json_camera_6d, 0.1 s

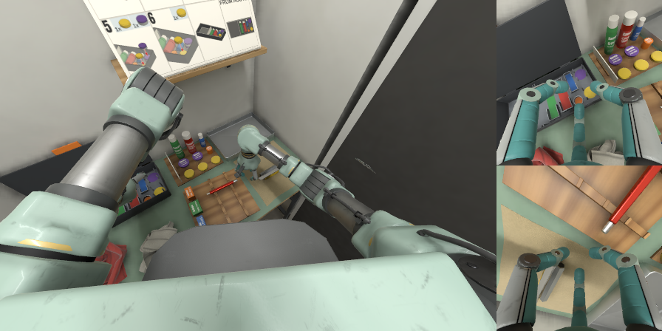R 2 38 792, 0 57 82, -52 -70 49, 36, tips 0 -26 147, 22 13 147, -22 13 146. L -403 51 595, -27 -22 94, 85 -52 12, 39, tips 0 28 147, 24 -14 146, -24 -14 146. Base. Head -5 55. Camera 1532, 0 -57 -82
{"right": {"position": [0.002, 0.038, 0.792], "rotation": [-0.853, 0.427, -0.299, -0.521, -0.701, 0.487], "gripper": 0.036, "thumb": [0.000, -0.026, 0.147], "index": [0.022, 0.013, 0.147], "middle": [-0.022, 0.013, 0.146]}, "left": {"position": [-0.403, 0.051, 0.595], "rotation": [-0.460, -0.827, -0.323, 0.847, -0.518, 0.122], "gripper": 0.039, "thumb": [0.000, 0.028, 0.147], "index": [0.024, -0.014, 0.146], "middle": [-0.024, -0.014, 0.146]}, "base": [0.000, 0.000, 0.000], "head": [-0.087, 0.959]}

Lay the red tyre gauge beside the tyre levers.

{"right": {"position": [-0.045, 0.051, 0.780], "rotation": [-0.857, 0.423, -0.295, -0.516, -0.704, 0.489], "gripper": 0.036, "thumb": [0.000, -0.026, 0.147], "index": [0.022, 0.013, 0.146], "middle": [-0.022, 0.013, 0.146]}, "left": {"position": [-0.403, 0.051, 0.594], "rotation": [-0.460, -0.827, -0.324, 0.846, -0.518, 0.121], "gripper": 0.039, "thumb": [0.000, 0.028, 0.147], "index": [0.024, -0.014, 0.146], "middle": [-0.024, -0.014, 0.146]}, "base": [0.000, 0.000, 0.000], "head": [-0.088, 0.958]}
